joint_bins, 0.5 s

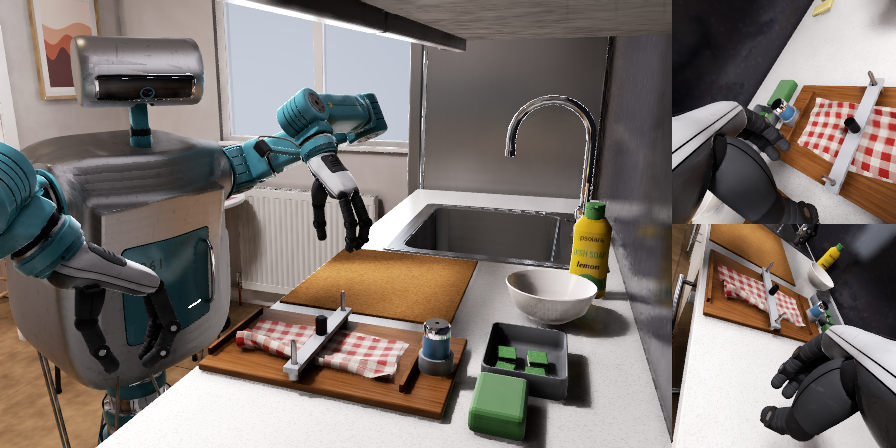R joints 89 68 -53 98 110 -86 -34, 490 -319 1036, 0 0 -100, 40 92 0, 20, tips 15 29 124, 21 64 125, 4 64 125. L joints 126 37 -89 120 80 -80 71, 477 86 1066, 0 0 -100, -97 26 0, 62, tips 15 -8 124, 21 -85 125, 4 -85 125. Torso joints 226. Base. Camera 980 -628 1322, -56 79 -26, 82 57 -1

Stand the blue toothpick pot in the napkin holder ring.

done
